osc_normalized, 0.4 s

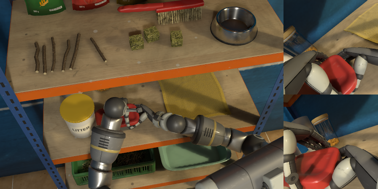R 663 309 37, 1 93 -37, 100 0 4, 72, tips 15 -11 103, 18 74 106, 5 73 106, -10 67 102, -25 66 92. L 654 318 70, -6 -13 -99, -100 6 6, 81, tips 14 12 102, 17 -96 100, 3 -94 104, -11 -92 101, -24 -89 85. Camera -90 350 1167, 60 -8 -79, -17 -98 -3

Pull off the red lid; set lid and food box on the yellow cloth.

[0.000, 0.000, 0.000, 0.000, 0.000, 0.000, -0.40, -0.008, -0.004, 0.007, 0.000, 0.000, 0.000, 0.000, 0.000, 0.000, 0.000, 0.000, 0.000, 0.000, 0.000, 0.000, 0.000, -0.019, 0.098, 0.000, 0.008, 0.003, -0.96, -0.005, -0.036, -0.010, 0.002, 0.024, 0.001, 0.000, 0.012, -0.002, 0.004, 0.007, 0.000, 0.000, 0.000, 0.000]
